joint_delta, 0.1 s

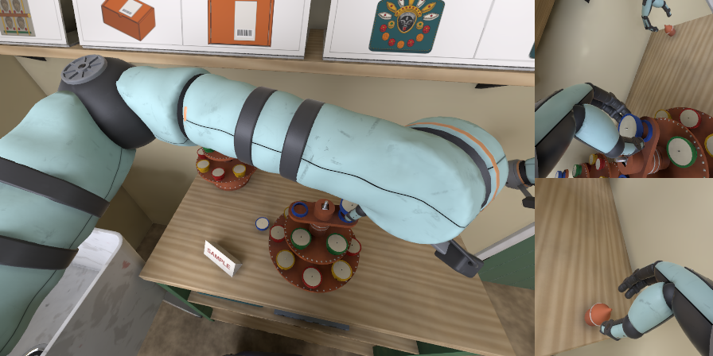R joints 70 88 -77 72 151 -53 -46, 562 -474 836, 0 0 -100, 77 64 0, 45, tips 12 10 105, 18 68 106, 3 68 105. L joints 117 20 -71 108 104 -115 117, 396 -128 1001, 10 18 -98, -87 50 0, 32, tips 13 -18 105, 17 -61 105, 3 -62 105. Torso joints 175. Base. Camera 192 2 1289, 67 5 -74, 6 -100 -1

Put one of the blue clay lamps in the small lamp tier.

R500500500500500500500501t500499500i500501500m500500500 L493496494502488504502485t501489498i500507499m500504499 B500500500
